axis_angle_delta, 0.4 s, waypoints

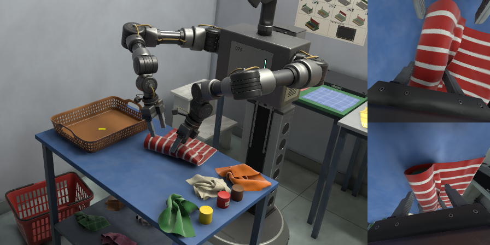R 487 -182 86, -11 27 -96, -96 -28 3, 78. L 472 -79 38, 32 -26 -91, -93 -28 -25, 70. Base. Camera 1591 918 947, -67 -58 -47, -68 73 7

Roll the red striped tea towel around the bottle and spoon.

right position: 0.8 0.2 -0.4; rotation: -0.24 0.97 0.00 10.1
left position: -1.1 -0.3 0.0; rotation: 0.30 -0.95 0.01 12.0; gripper: 6.0
